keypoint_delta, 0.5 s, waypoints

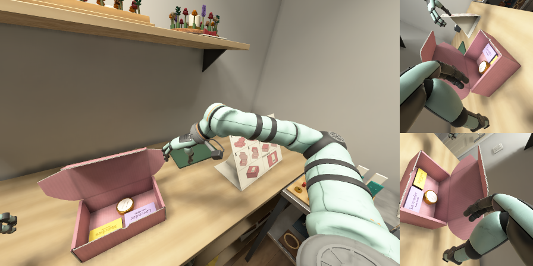R -48 299 344, -10 97 21, -99 -10 0, 62, tips 13 2 105, 18 77 106, 3 77 105. L -417 361 128, -2 95 32, -76 19 -62, 61, tips 12 -3 104, 18 -76 105, 3 -76 105. Base. Head -32 22. Camera 529, 4 49 87, 100 -8 0

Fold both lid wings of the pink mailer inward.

R499488502505501497496500498t500500500i500500500m500500500 L500499500497502496503500502t500500500i500500500m500500500 B500500500
